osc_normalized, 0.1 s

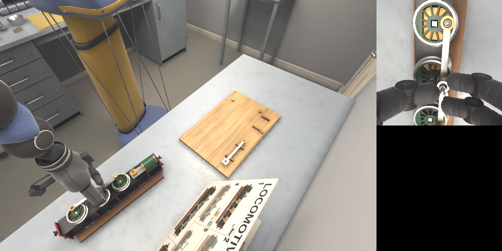R 489 -746 99, 7 1 -100, -90 44 -6, 4, tips 0 -11 158, 15 17 160, -15 13 158. Camera 819 -808 633, -27 55 -79, 92 39 -3

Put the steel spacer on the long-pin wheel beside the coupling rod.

[0.005, -0.003, -0.001, 0.000, 0.000, 0.000, 1.00, 0.000, 0.000, 0.000, 0.000, 0.000, 0.000, 0.000, 0.000, 0.000]
